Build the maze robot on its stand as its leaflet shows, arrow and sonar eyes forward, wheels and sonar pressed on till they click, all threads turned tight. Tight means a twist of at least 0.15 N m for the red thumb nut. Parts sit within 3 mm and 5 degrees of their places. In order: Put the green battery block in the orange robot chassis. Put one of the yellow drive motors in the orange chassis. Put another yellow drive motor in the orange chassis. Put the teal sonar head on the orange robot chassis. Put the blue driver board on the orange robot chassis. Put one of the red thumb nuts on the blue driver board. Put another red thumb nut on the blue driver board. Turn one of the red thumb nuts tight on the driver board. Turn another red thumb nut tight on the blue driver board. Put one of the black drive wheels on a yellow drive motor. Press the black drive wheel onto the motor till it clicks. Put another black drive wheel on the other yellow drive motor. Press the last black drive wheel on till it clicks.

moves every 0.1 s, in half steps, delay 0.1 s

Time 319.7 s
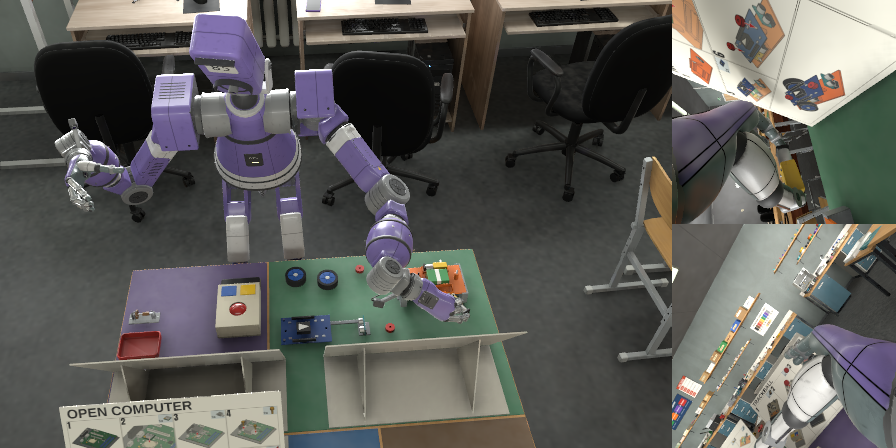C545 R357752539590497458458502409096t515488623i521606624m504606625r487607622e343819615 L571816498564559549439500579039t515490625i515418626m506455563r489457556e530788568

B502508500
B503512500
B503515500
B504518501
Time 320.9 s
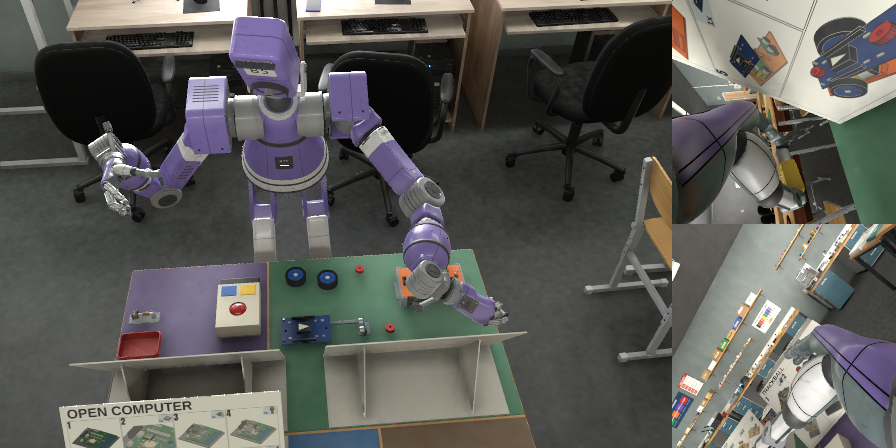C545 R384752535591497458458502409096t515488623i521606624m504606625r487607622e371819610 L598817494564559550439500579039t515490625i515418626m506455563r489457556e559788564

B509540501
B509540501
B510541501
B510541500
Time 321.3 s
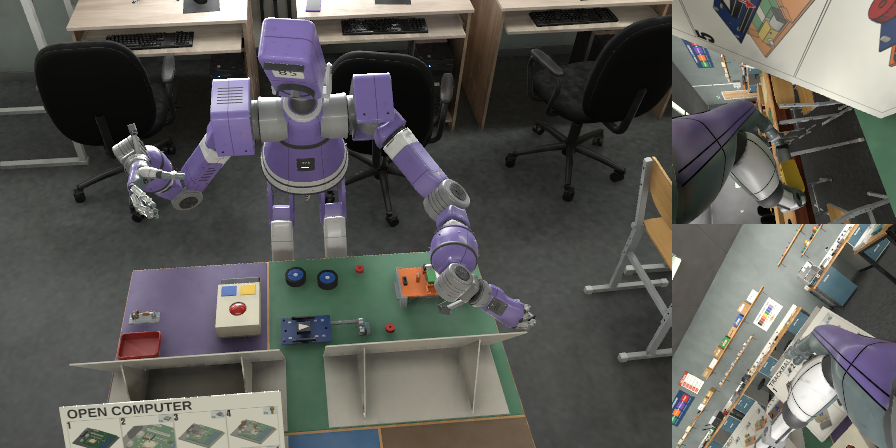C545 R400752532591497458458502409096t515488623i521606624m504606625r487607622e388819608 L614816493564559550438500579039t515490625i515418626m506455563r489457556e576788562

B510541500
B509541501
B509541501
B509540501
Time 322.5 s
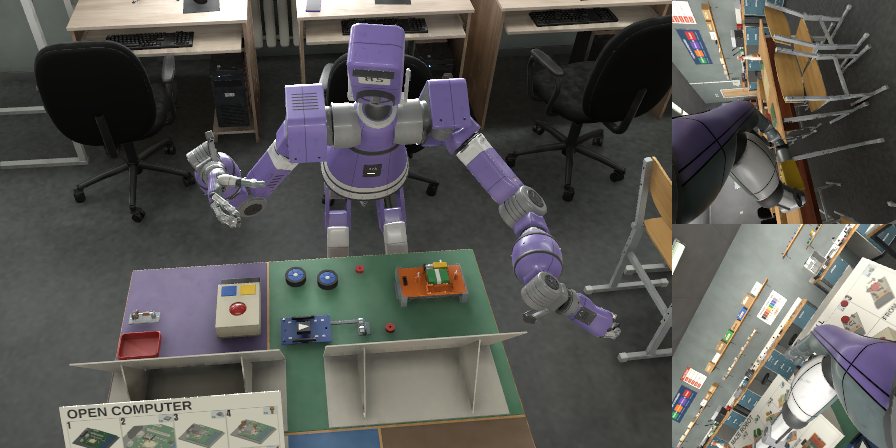C545 R448752525591497459459503409096t515488623i521606624m504606625r487607622e434819601 L663816487563559550438500578039t515490625i515418626m506455563r489457556e623788556

B505523500
B505520500
B504517500
B503513500
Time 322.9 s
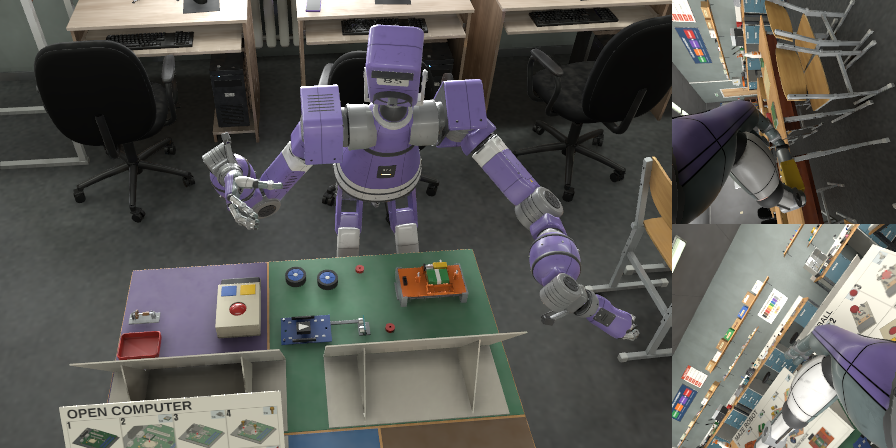C545 R458752524591497459459502409096t515488623i521606624m504606625r487607622e443819599 L672816485563559550438500578039t515490625i515418626m506455563r489457556e631788555

B502509500
B501506500
hold
hold
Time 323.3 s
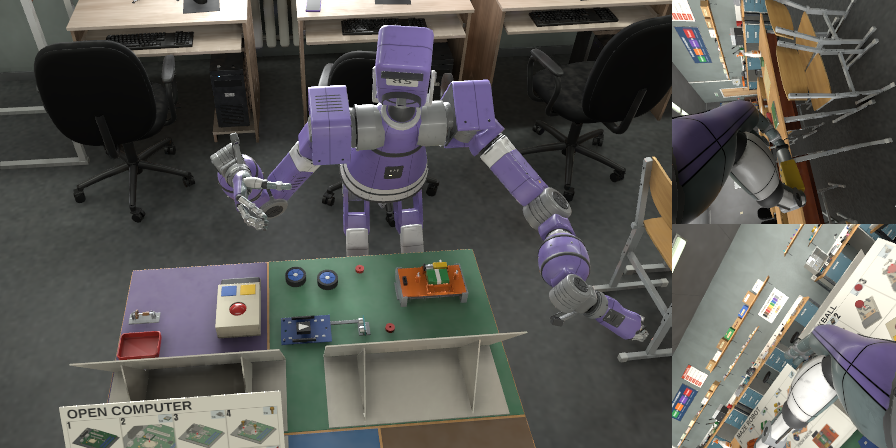C545 R461752523591497459459502409096t515488623i521606624m504606625r487607622e446819599 L675816485563559550438500578039t515490625i515418626m506455563r489457556e634788555

hold
hold
hold
hold
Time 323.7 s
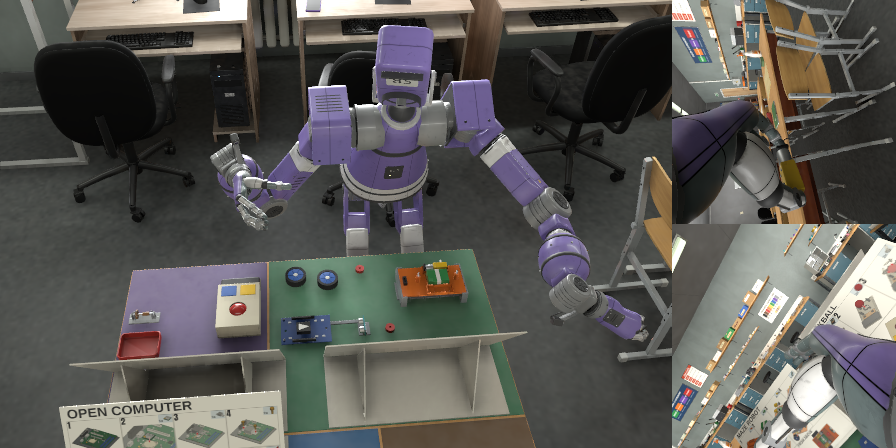C545 R461752524591497459459502409096t515488623i521606624m504606625r487607622e446819599 L675816485563559550438500578039t515490625i515418626m506455563r489457556e634788555

L482496507507506510500
L460494511514512520500
L439490519520518531500
L428492521524520538500
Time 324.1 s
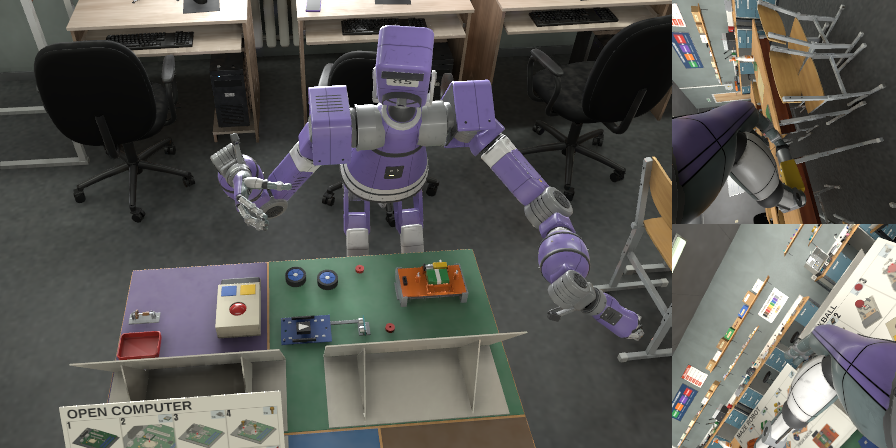C545 R461752524591497459459502409096t515488623i521606624m504606625r487607622e446819599 L670816487561561550443490581039t515490625i516418626m506455563r489457556e636788556

L421492526527524541500
L418494526527526544500
L418494526524526544500
L417496524524526544500
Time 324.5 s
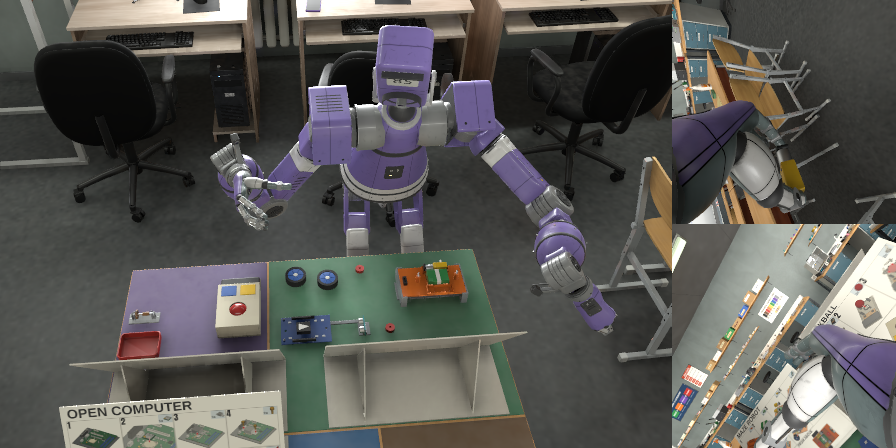C545 R461752524591497459459502409096t515488623i521606624m504606625r487607622e446819599 L654814492551568552465461585039t515490625i516418626m506455563r489457556e636789557

L415498526524528544500e504490496
L415498526523530545500e517472500
L417496527521528547500e520470500
L417496527520528548500e511480500
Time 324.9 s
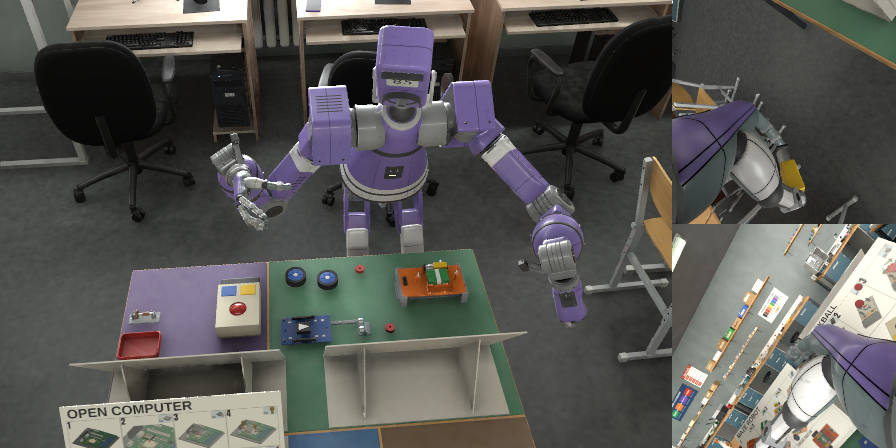C545 R461751524591497459459502409096t515488623i521606624m504606625r487607622e446819599 L636814497541574553498442582039t515490625i516418626m506455563r489457556e638785557

L417498527518530547500e504494499
L419496524516530547500e501494499
L417498524516532547500e501494499
L417496524513530547500e504490499
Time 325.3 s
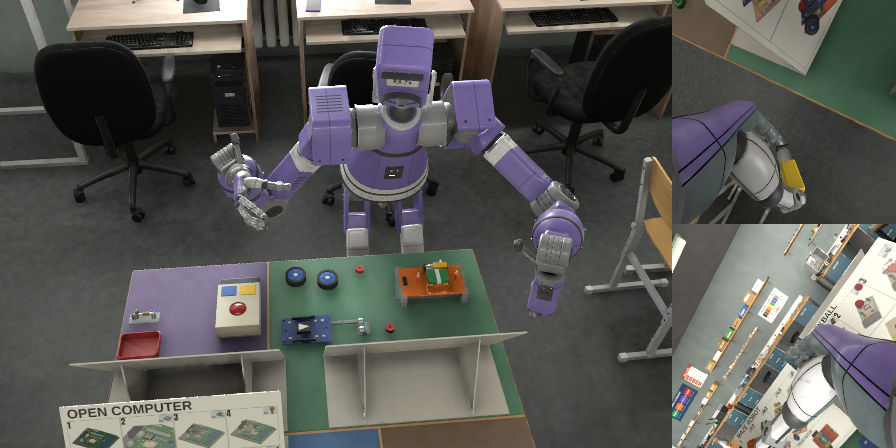C545 R461752524591497459459502409096t515488623i521606624m504606625r487607622e446819599 L619814503529578555534438571039t515490625i516418626m506455563r489457556e639784557

L415498526511532548500e506492500
L418498526510532547500e503494500
L417498527510532547500e500494497
L418498526509532545500e497498497
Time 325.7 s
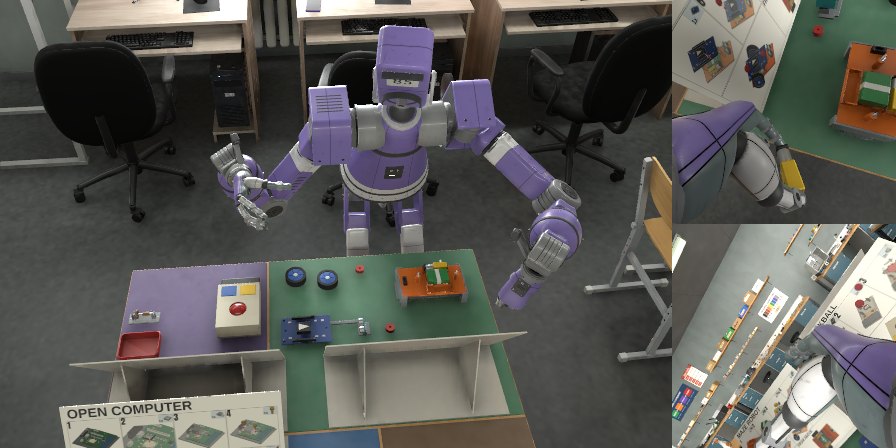C545 R461751524591497459459502409096t515488623i521606624m504606625r487607622e446819599 L601813508516581556568449554039t515490625i516418626m506455563r489457556e639783557

L418500526507532547500e489512494
L417498524506532548500
L415500526503532548500
L419500524502532547500
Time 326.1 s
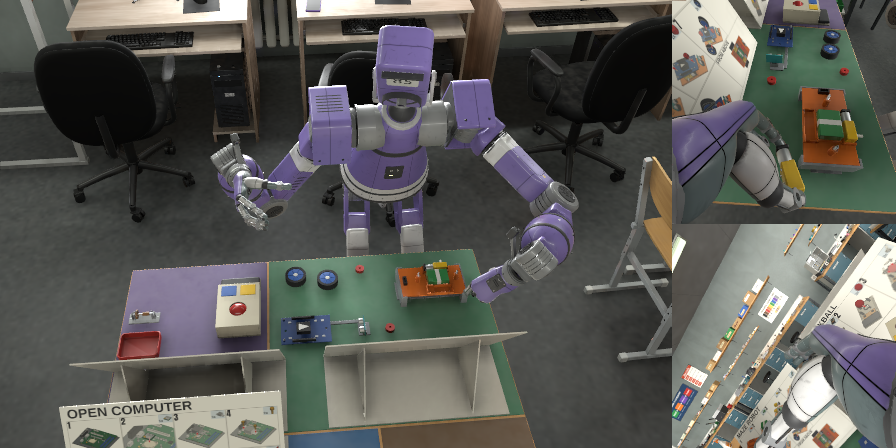C545 R461752524591497459459502409096t515488623i521606624m504606625r487607622e446819599 L584813514503582557591474533039t515490625i516418626m506455563r489457556e635787555

L424502526502530544500
L429506523500528540500
L448518521500520528500
L465528518499512518500
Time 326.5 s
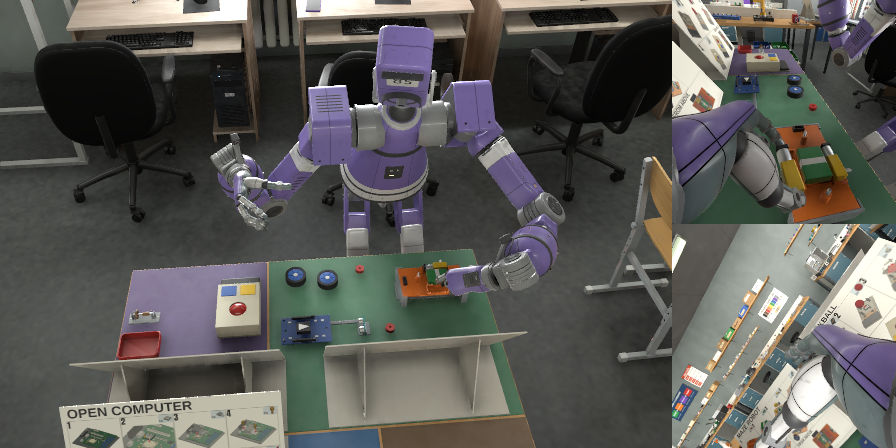C545 R461752524591497459459502409096t515488623i521606624m504606625r487607622e446819599 L568814519491581558599502512039t515490625i516418626m506455563r489457556e628794554

L484532513500506508500
L494530508
L500518506
L500506503
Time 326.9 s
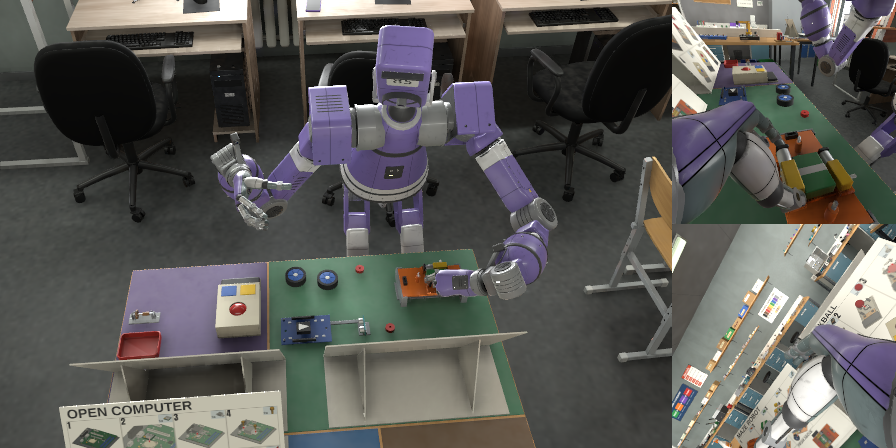C545 R461752524591497459459502409096t515488623i521606624m504606625r487607622e446819599 L565820521489580558599507508039t515490625i516418626m506455563r489457556e627798556

hold
hold
L500500497
L500500494
L499504496
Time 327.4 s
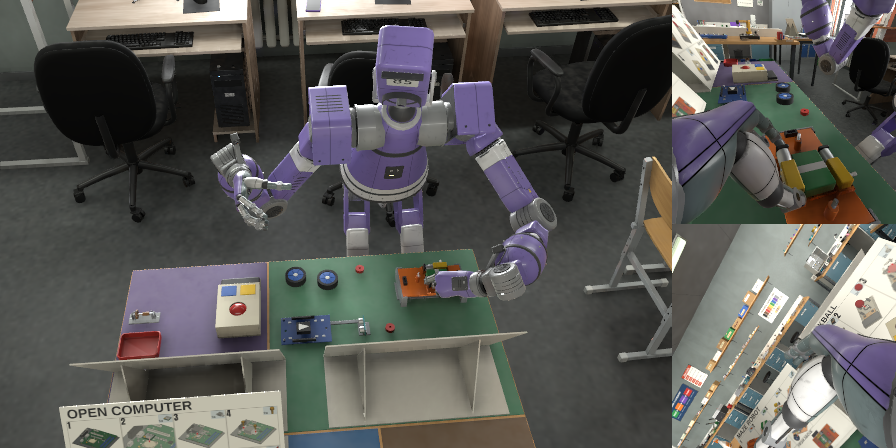C545 R461752524591497459459502409096t515488623i521606624m504606625r487607622e446819599 L565820521489581558599507508039t515490625i516418626m506455563r489457556e627798556

L499508499
L500510500501500501500
L500508500
L500506500
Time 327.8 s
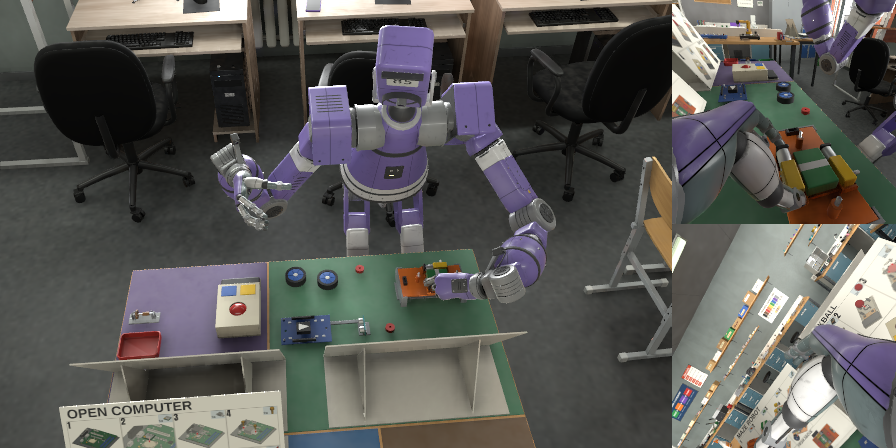C545 R461752524591497459459502409096t515488623i521606624m504606625r487607622e446819599 L565822521489580559599508508039t515490625i516418626m506455563r489457556e627798556

L500504500
L503502500
L506500500
hold
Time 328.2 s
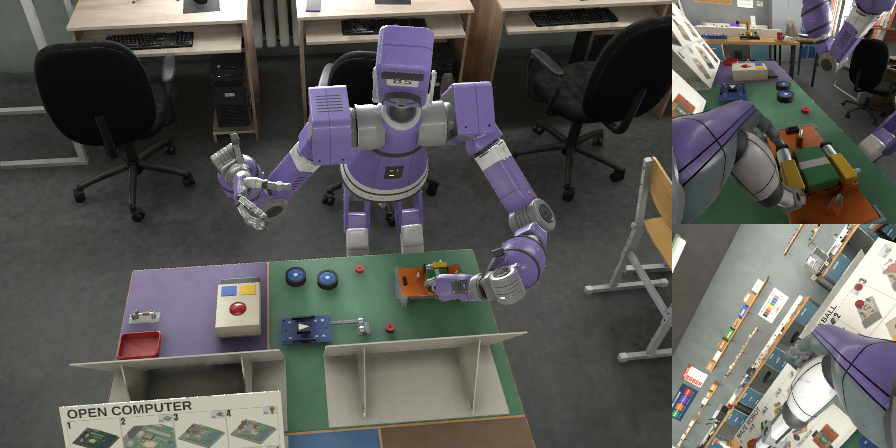C545 R461752524591497459459502409096t515488623i521606624m504606625r487607622e446819599 L565822521489580559599508508039t515490625i516418626m506455563r489457556e627798556

L503500500499500499500
L500502500499500493500
L497504500501500487500
L496504499501502487500
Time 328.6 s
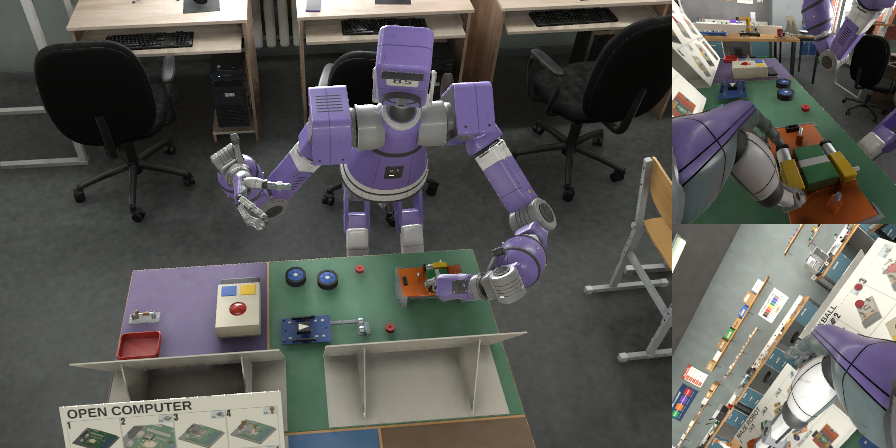C545 R461752524591497459459502409096t515488623i521606624m504606625r487607622e446819599 L565823521492581559600503508039t515490625i515417626m506455563r489457556e627798555

L496502499
L497500503500500497500
L497500508
L499500507
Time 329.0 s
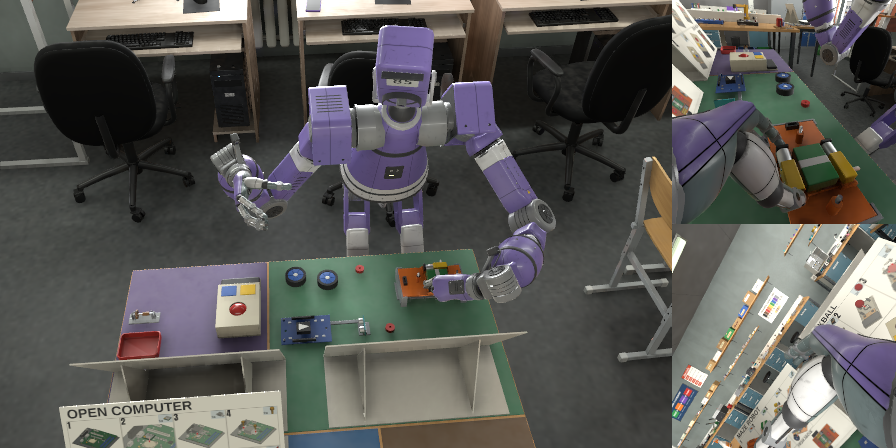C545 R461752524591497459459502409096t515488623i521606624m504606625r487607622e446819599 L565823521496581559600500508039t515490625i515417626m506455563r489457556e626797555

hold
hold
L500504500
L500508500
L500510497
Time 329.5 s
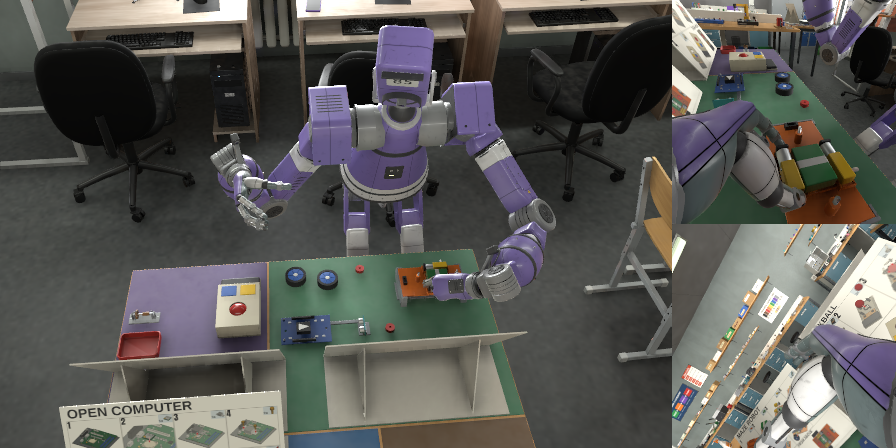C545 R461752524591497459459502409096t515488623i521606624m504606625r487607622e446819599 L565824521495581559600500508039t515490625i515417626m506455563r489457556e626798555

L500508497
hold
hold
Lt501480497i501520497
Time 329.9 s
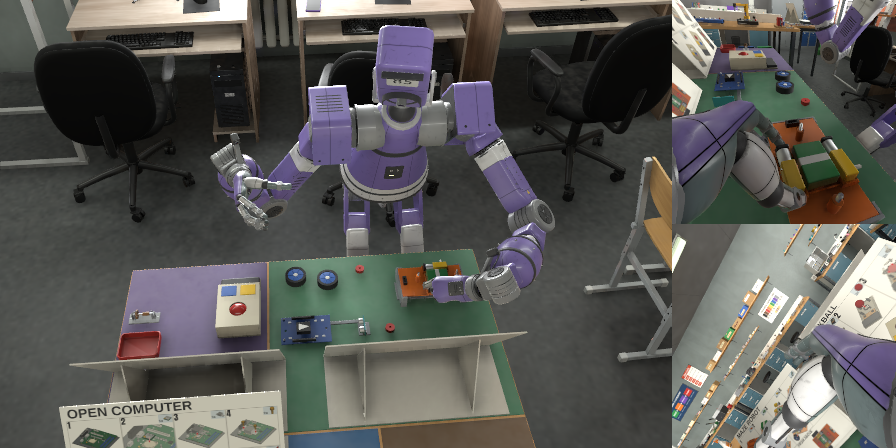C545 R461752524591497459459502409096t515488623i521606624m504606625r487607622e446819599 L565825521495581559600500508040t516491625i515417626m506455563r489457556e626798555

Lt500493500i500507500
Lt500501500i500499500
Lt500501500i500499500
Lt500501500i500498500
Lt500502500i500498500
Lt500505500i500495500m500500502r500501502
Lt499505500i500494500m500501506r500501505
Lt499503500i500496500r501503506
Li500499500m500500506r501502506
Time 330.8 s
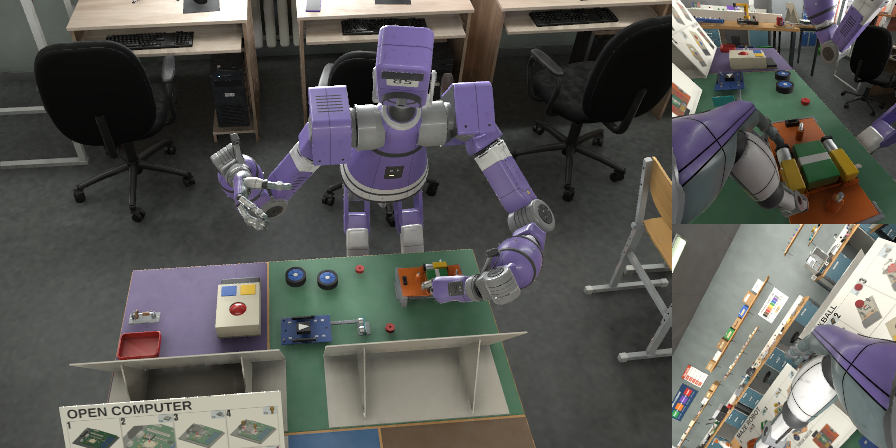C545 R461752524591497459459502409096t515488623i521606624m504606625r487607622e446819599 L565825521495581559600500508049t516497625i515410626m506456567r489458559e626798555

Lm500500506r500501505
hold
Lr500500502
L501492493m500500501
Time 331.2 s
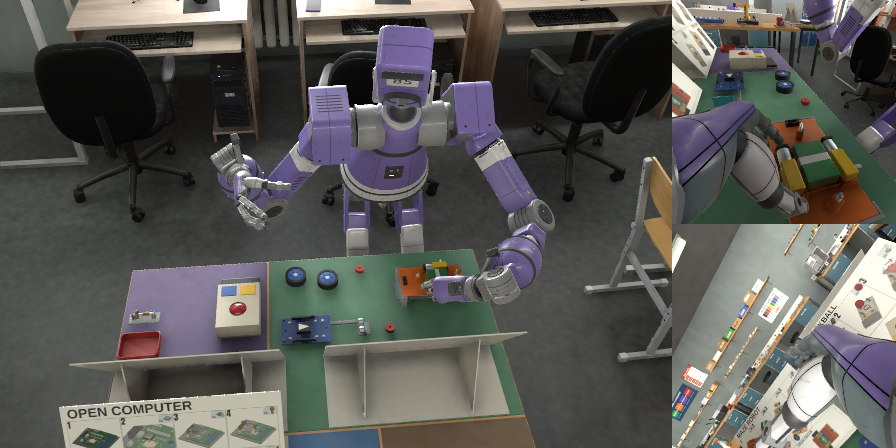C545 R461752524591497459459502409096t515488623i521606624m504606625r487607622e446819599 L565825521495581559600500508049t515497625i515409626m506456573r490460565e626798555

L501484484
L501472479
L501466476
L503460477
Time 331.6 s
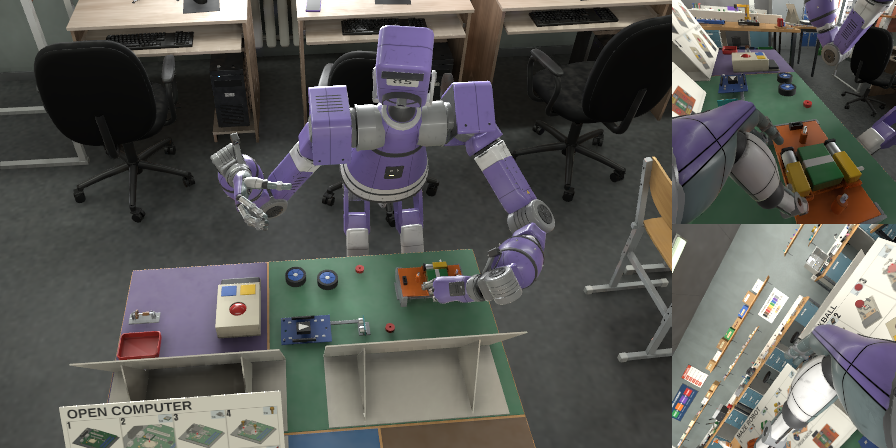C545 R461752524591497459459502409096t515488623i521606624m504606625r487607622e446819599 L565821518495581559600500508049t515497625i515409626m506456574r490460566e624795552

L501460482
L500464486
L500472489
L500486494
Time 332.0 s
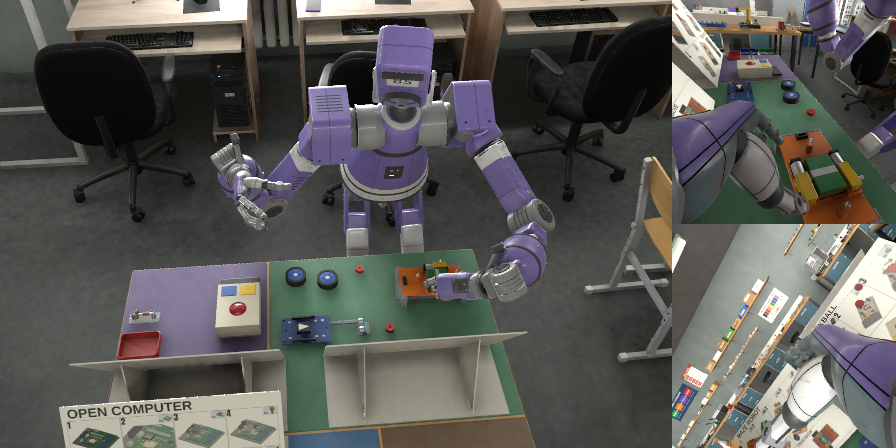C545 R461752524591497459459502409096t515488623i521606624m504606625r487607622e446819599 L565813514495581559600500508049t515497625i515409626m506456574r490460566e623792549

L500494497
hold
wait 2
Lt500501500i501498500m500500505
Lt500506500i503493500m499495523
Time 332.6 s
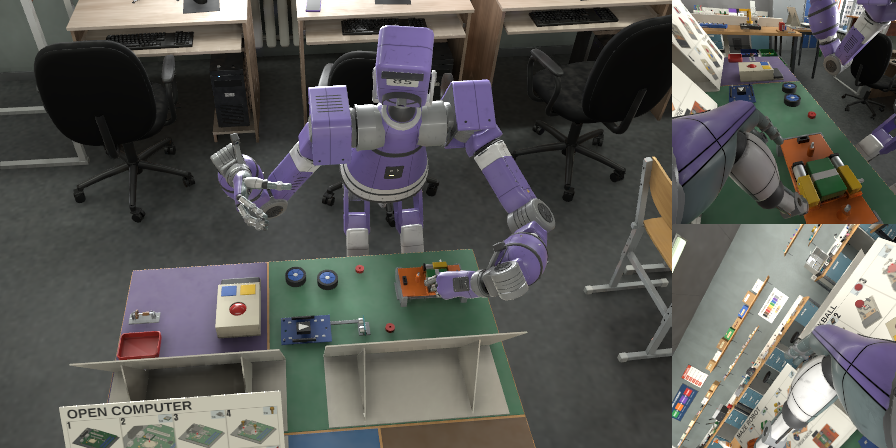C545 R461752524591497459459502409096t515488623i521606624m504606625r487607622e446819599 L565812514495581559600500508050t515497625i515409626m506456574r490460566e623791548

Lt500511499i506488499m498472544
Lt500513498i506491499m499448543
Li505492499m500445526
Lm502466506
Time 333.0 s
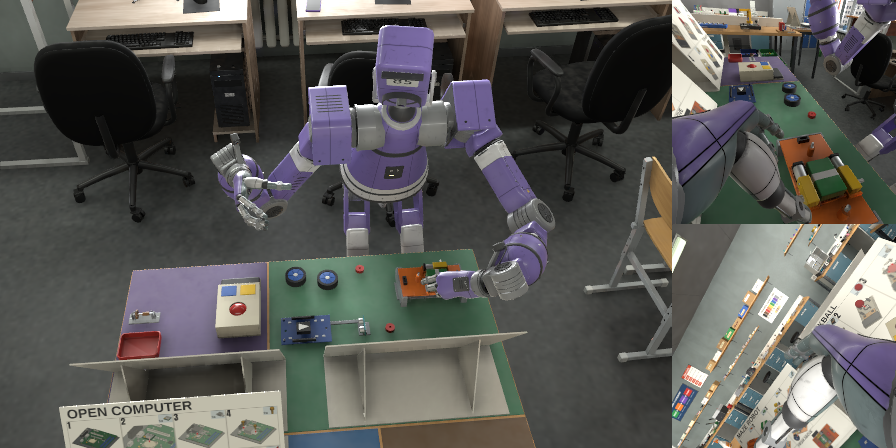C545 R461752524591497459459502409096t515488623i521606624m504606625r487607622e446819599 L565812514495581559600500508085t515509624i522398625m504420623r490460566e623791548

Lm502484500
hold
hold
hold
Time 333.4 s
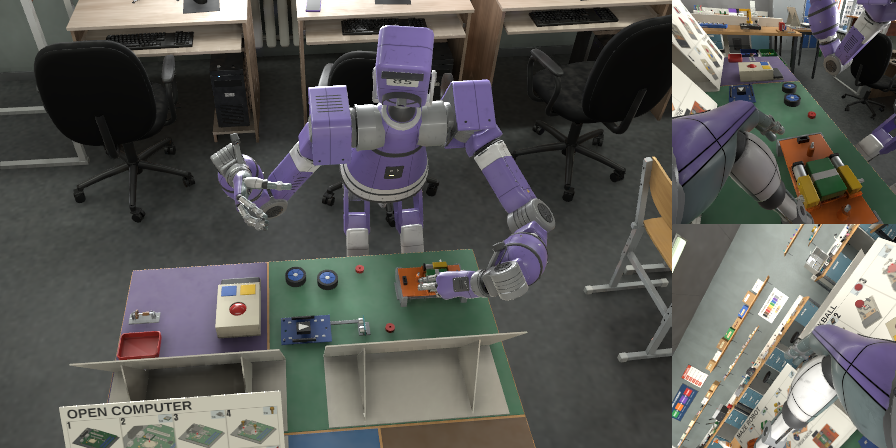C545 R461752524591497459459502409096t515488623i521606624m504606625r487607622e446819599 L565812514495581559600500508096t515512623i523394624m506394625r490460566e623791548

hold
L479502493492500500500t500492502i500502501m500503500e494494494
L453504485484500499500t500486502i500508501m500508500e483494486
L426504475476500499500t500484501i500512501m500512500
L411506468469500497500t500488500i500512500m500512500
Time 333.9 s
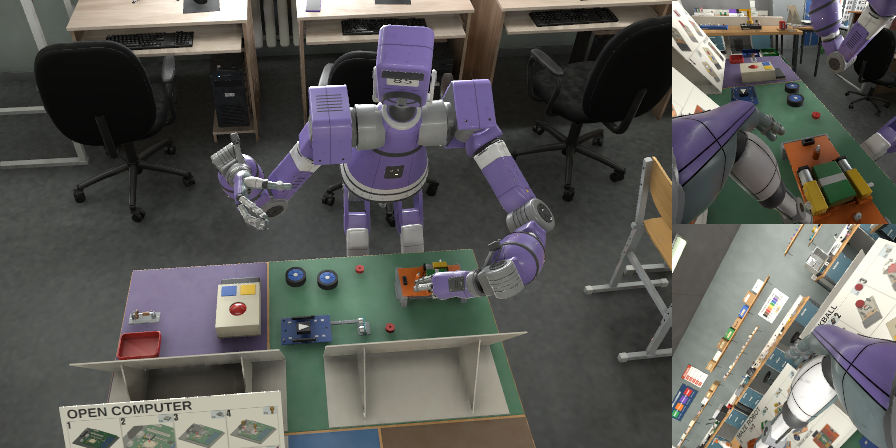C545 R461752524591497459459502409096t515488623i521606624m504606625r487607622e446819599 L559813511496585553600500508087t515502625i523401626m506400625r490460566e619791546

L401502463465502499500t500490499i500511499m500512500
L398504463465502499500t500488500i500511500m500512500
L395506463463500497500t500485500i500512500m500512500
L397506465463500497500t500487500i500513500m500512500
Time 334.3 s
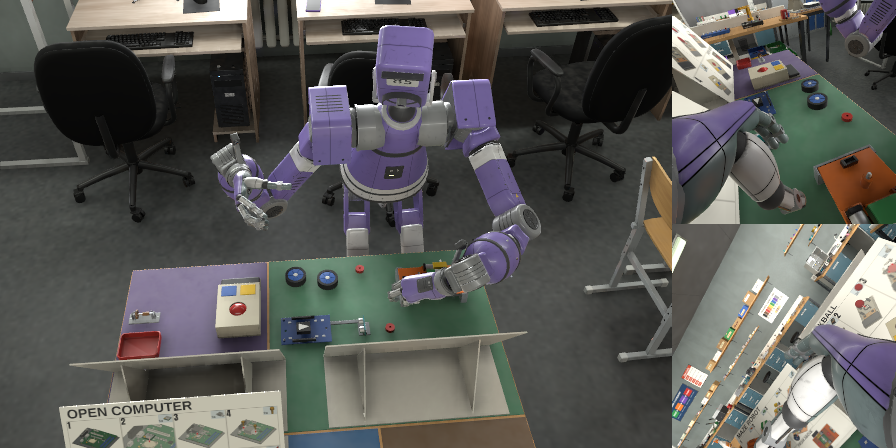C545 R461752524591497459459502409096t515488623i521606624m504606625r487607622e446819599 L539814503498595532600500507057t515487624i523415625m506415625r490460566e607790540

L401510466463500497500t500491500i500512500m500512500
L408512468466500497500t500501500i500501500m500501500
L419514473470500499500t501492498i500504499m500504499r500500499
L438514477477500500500t500498500i500504500m500504500r500500501
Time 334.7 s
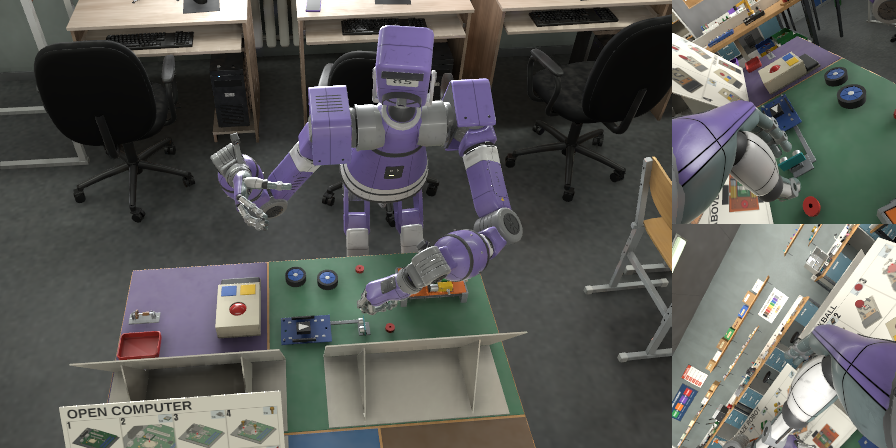C545 R461752524591497459459502409096t515488623i521606624m504606625r487607622e446819599 L519816495500600509600499507038t515478624i523426625m506425625r490460566e595788536

L466510486486500500500t500495499i500504499m500504499r500499500
Lt501488497i500507499m500507498r500499498
L500500500t500502500i500499500m500499500r500500501
Lt500495499i500502500m500503500r500500499
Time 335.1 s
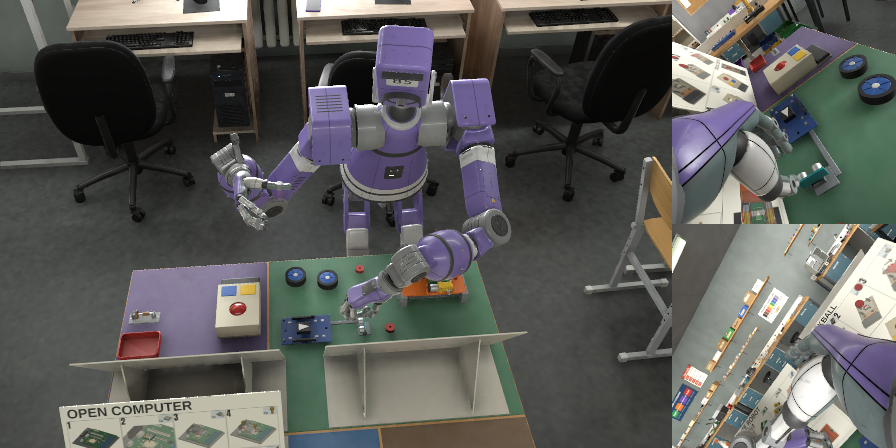C545 R461752524591497459459502409096t515488623i521606624m504606625r487607622e446819599 L513818493501600500600499506021t516468622i523433624m506432624r490459564e592788536

L500502500t499507502i500499501m500499502r500500502
L500512503t500496500i500502500m500502500r500500499
L500524506t499505502i500499501m500499501r500500501
L501536507t500504501e507512507
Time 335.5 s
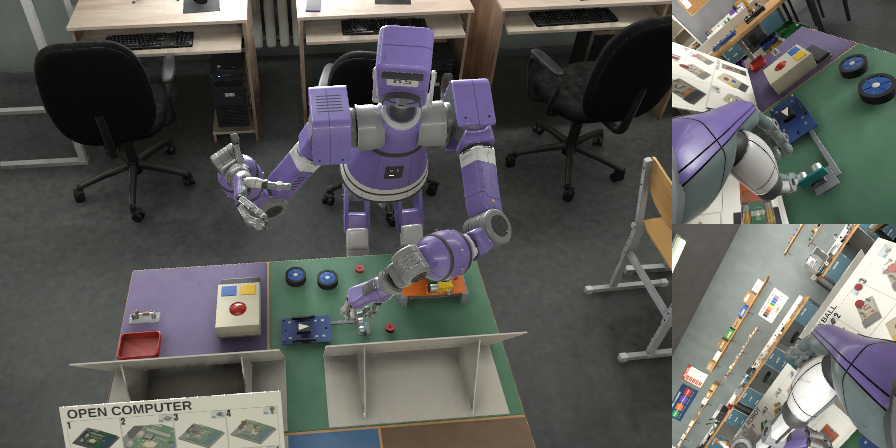C545 R461752524591497459459502409096t515488623i521606624m504606625r487607622e446819599 L513819493500600500600500507023t515470623i523432625m506432625r490460565e592790537

L501540507500498497500
L501542507
L499538507
L500532506
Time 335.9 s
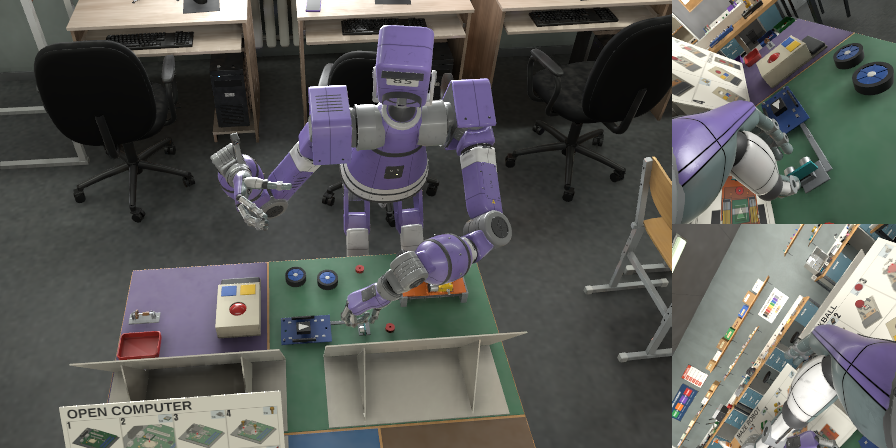C545 R461752524591497459459502409096t515488623i521606624m504606625r487607622e446819599 L513827495502600500600498507029t515475625i523431626m506431625r490459566e593793539

L499524504
L500512503
hold
hold
